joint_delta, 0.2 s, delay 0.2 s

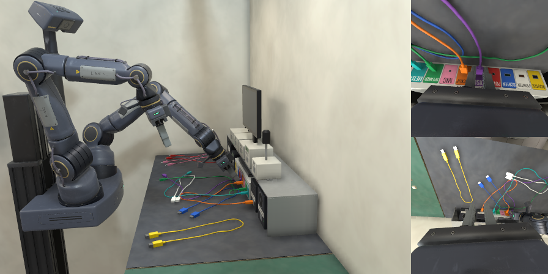R joints 26 -8 20 102 -12 66 -18, 395 -310 275, 30 6 -95, -20 98 0, 20. L joints -20 62 4 73 -67 34 68, 667 -8 33, 58 -1 -82, 1 100 0, 15. Torso joints 454. Base. Camera 447 -1373 521, 7 97 -22, 100 -8 -4

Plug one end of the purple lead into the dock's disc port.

R500502501498499500501500 L506514499473495492490485 B500500500
